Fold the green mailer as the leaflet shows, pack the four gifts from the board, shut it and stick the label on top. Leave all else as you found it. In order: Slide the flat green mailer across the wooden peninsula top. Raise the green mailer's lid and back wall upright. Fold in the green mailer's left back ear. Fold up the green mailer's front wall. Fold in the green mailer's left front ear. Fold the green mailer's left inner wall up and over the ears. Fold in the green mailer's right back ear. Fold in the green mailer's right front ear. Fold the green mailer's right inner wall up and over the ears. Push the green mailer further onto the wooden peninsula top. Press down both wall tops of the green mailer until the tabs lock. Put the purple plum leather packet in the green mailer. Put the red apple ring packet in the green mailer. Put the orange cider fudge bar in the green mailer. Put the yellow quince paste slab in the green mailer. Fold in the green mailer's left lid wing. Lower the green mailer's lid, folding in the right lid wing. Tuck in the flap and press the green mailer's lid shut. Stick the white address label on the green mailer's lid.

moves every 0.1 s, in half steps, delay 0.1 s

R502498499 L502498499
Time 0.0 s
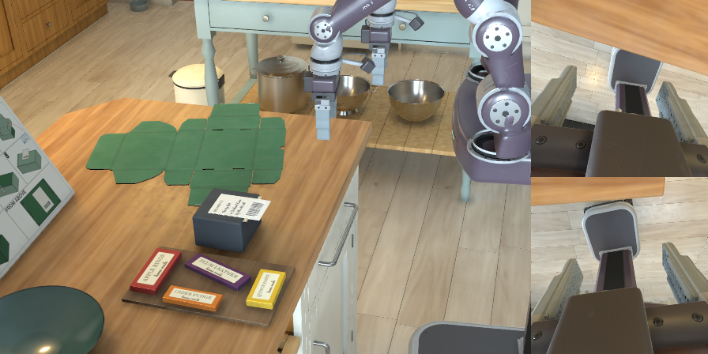C531 R555701703499600500520500598094e612604708 L519700633501600500520500598094e578609622

R502492499 L502492499
R502480499e502482499 L502478499e500482500
R502464501e500464500 L502462501e500464500
R502456501e498454501 L502456501e498454501
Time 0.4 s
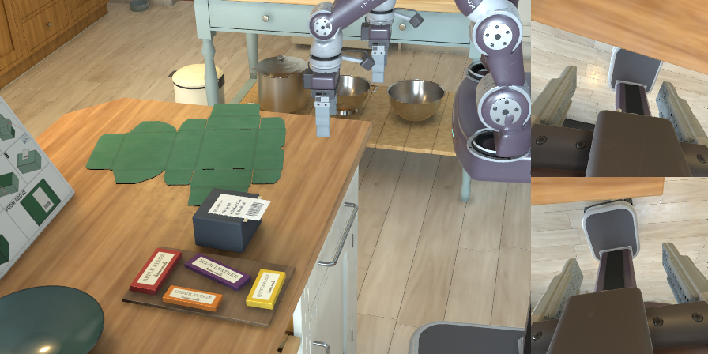C531 R555698703499600500520500598094e613603708 L519697633501600500520500598094e578608622

R504462499e498458501 L502462501e498460501
R502474499e498472501 L502476499e498474501
L502490499
hold
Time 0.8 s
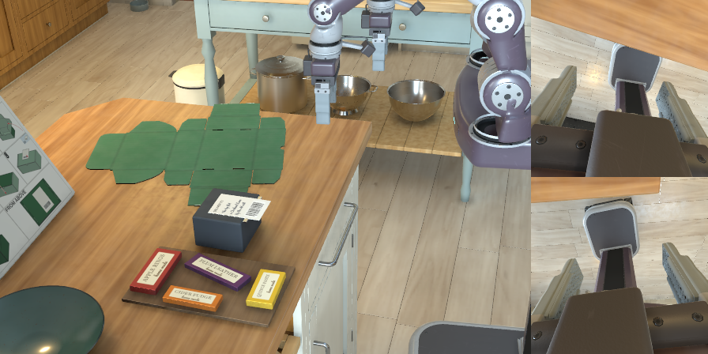C531 R555691703499600500520500598094e612594708 L519691633501600500520500598094e578600623

hold
hold
hold
B503503497
B512510490
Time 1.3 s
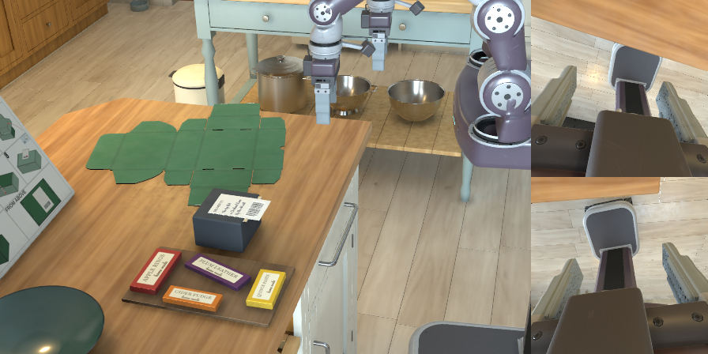C531 R555691703499600500520500598094e612594708 L519691633501600500520500598094e578600623

B525520480
B536528473
B541533468
B539532469
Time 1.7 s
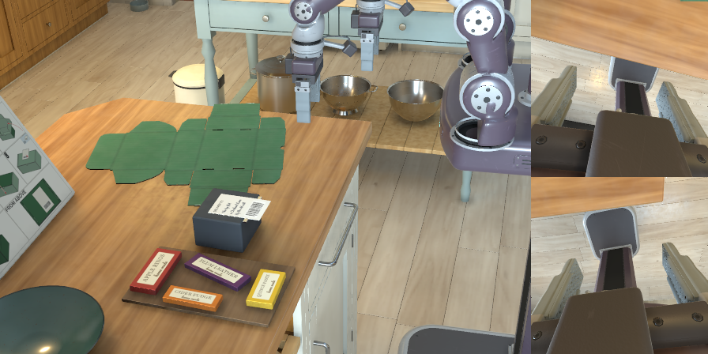C531 R546691701499600500525500597094e604594704 L506691634501600500526500597094e566600620

B532525475
B520515485
hold
hold
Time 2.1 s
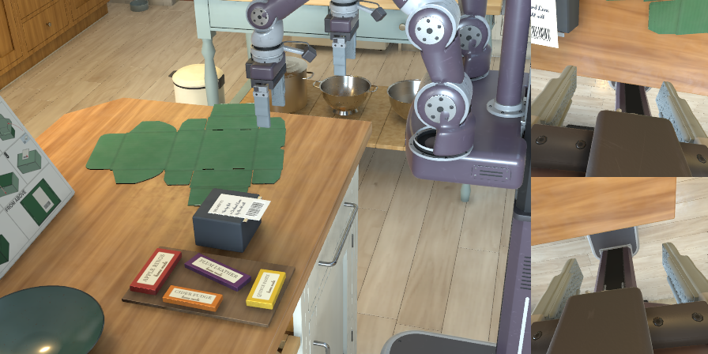C531 R533692699500600500531500595094e593594698 L489692635502600500532499595094e549599617

hold
hold
R491502497
hold
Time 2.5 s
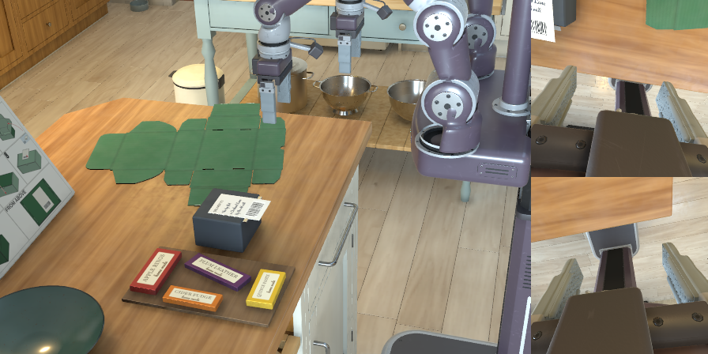C531 R536691700499600500531500595094e593594698 L492691636501600500532500595094e548599617

hold
hold
hold
hold
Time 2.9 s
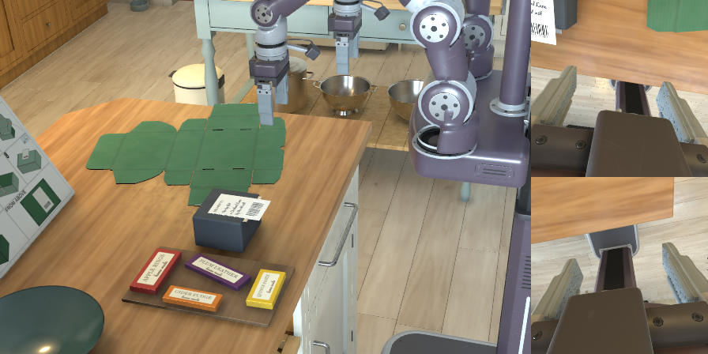C531 R535691700499600500531500595094e593594698 L491691635501600500531500595094e548599617

R457518523500504508500 L472520504503498510500
R414536546501508518489 L442540509506498519488
R392546557502508522500 L429552513507498523500
R390546560503506524479 L427552513507496525489
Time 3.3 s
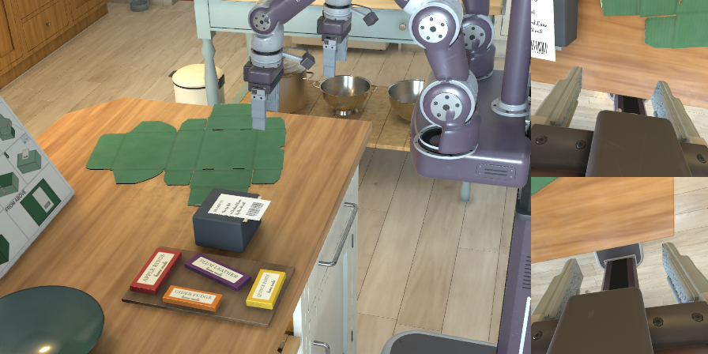C531 R524696706492600501534502594083e586596700 L484696636493600502531500595082e545601618

R392546559505504525500 L429550513508496527500
R396544558507502525489 L432548510508498527488
R394544558508502527500 L432548510508498527500
R392544559508500527489 L431550512508498527489
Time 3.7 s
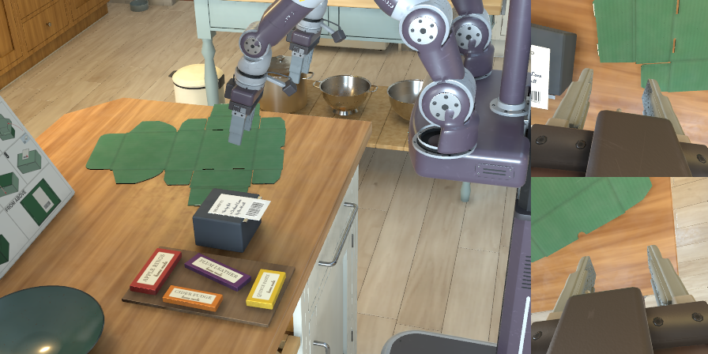C531 R502706718477597504536505593062e570604705 L469707639476597507529500596059e537607620

R392546559509500524500 L431550512508498527500
R394544558511500524490 L431550512508498527488
R394544558511498524500 L431550512508498527500
R394542558509498524489 L432548510508498527489
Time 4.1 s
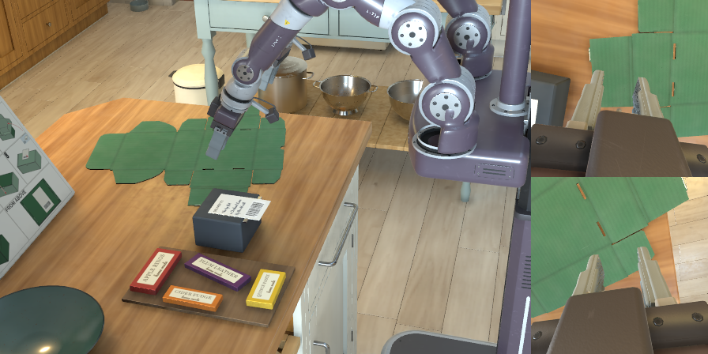C531 R480715730462592510535505593041e555616711 L454718642459591512527500596036e527615622

R394544558512498526500 L432548510506496527500
R392544559512498526489 L432550510506496527488
R394544558511498524500 L434548511505498525500
R396544558513498523490 L440548509507500523493
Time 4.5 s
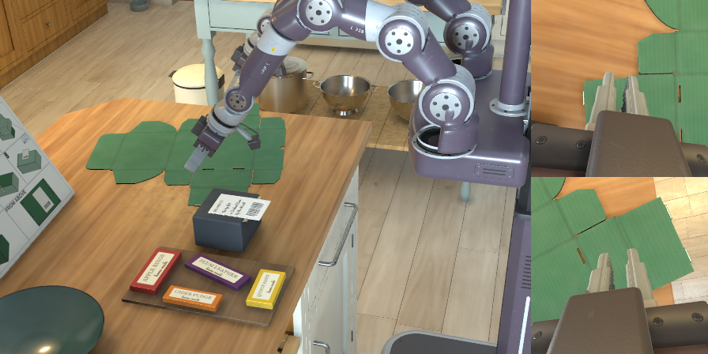C531 R458725742448584515533504594019e543632717 L440729644444581514525500597013e518627624

R405546551513496521500 L459548508505500517500
R419550545512496519492 L480548504503500512495
R454552528 L494542502
R487550512504500507500 L504536499
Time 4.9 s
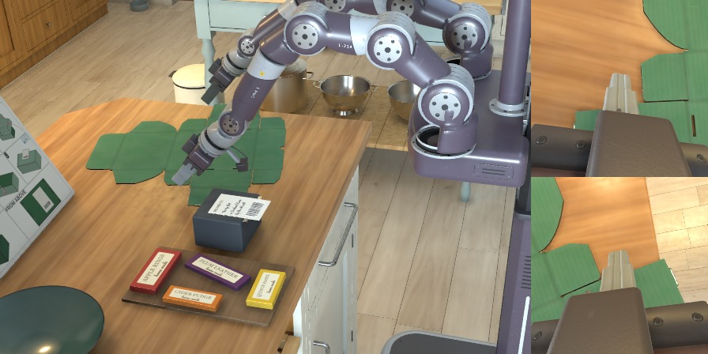C531 R439736752438576520531500595000e534655721 L432739645436575517525500597000e511639625

R502538501 L506528500
R506526498 L506522498
R502514499 L502512499
hold
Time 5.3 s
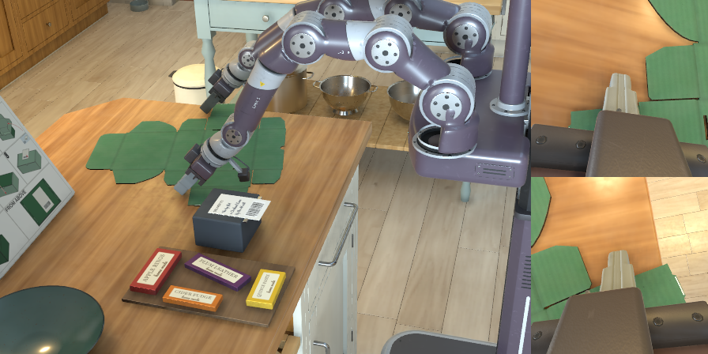C531 R439742753436574521531500595000e532663722 L432744645435574517525500597000e509644626

hold
R512508499 L512506499
R526504496499502498500 L524504497
R556504492 L546502493
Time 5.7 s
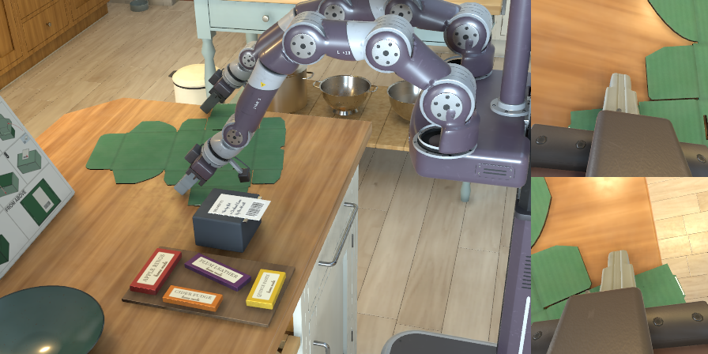C531 R439742753436574521531500595000e533664722 L433744645434574517525500597000e509644626

R583502486 L565504487
R595502482499502496500 L570504483
R587502483 L564504485
R576502484499502496500 L556504485
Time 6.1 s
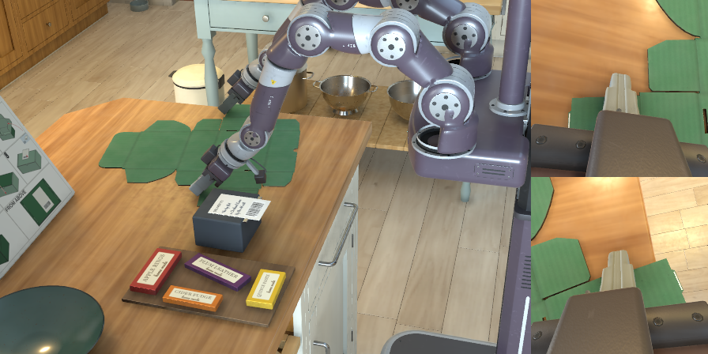C531 R454742750436573522532500595000e536651722 L443744643434573517525500597000e513640625

R575504484 L552504485
R576504484 L552504485
R578502483499502498500 L556504485
R582502482 L560504484
